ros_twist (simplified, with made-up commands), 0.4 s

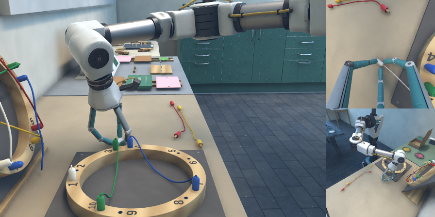R 613 -354 776, -10 -41 -91, 22 88 -42, 22, tips 0 -18 199, 15 9 199, -15 9 199. Base. Camera 506 465 1145, -2 -95 -32, -100 3 0

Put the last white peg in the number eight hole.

twist: {linear: {x: -0.003, y: -0.009, z: 0.000}, angular: {x: 0.00, y: 0.00, z: 0.00}}
gripper: {position: 0.023}
thumb: {thumb_x: 0.000, thumb_y: 0.000, thumb_z: 0.000}
index: {index_x: 0.000, index_y: 0.000, index_z: 0.000}
middle: {middle_x: 0.000, middle_y: 0.000, middle_z: 0.000}
cmd_vel: {linear: {x: 0.000, y: 0.000}, angular: {z: 0.000}}
